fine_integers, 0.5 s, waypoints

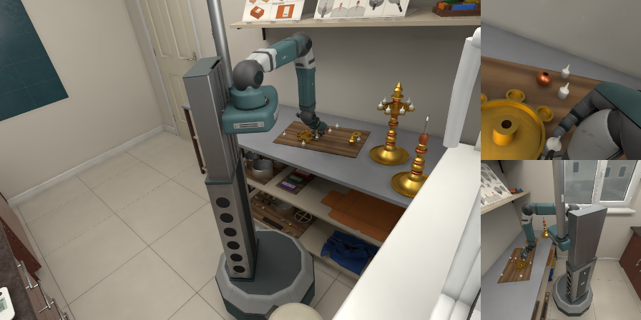R 329 447 34, -17 26 -95, 84 55 0, 11, tips 15 28 125, 15 64 126, 7 44 64. Base. Camera 244 -1036 865, -21 82 -53, 98 15 -15
32861,44682,3378,-13558,-25132,-2123,1073,1486,2819,12469,1539,6379,12615,676,4404,6428,0,0,0

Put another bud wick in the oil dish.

32876,44700,3975,-13576,-25137,-2128,1472,1486,2619,12469,1439,6779,12615,680,4334,6927,8,0,-5
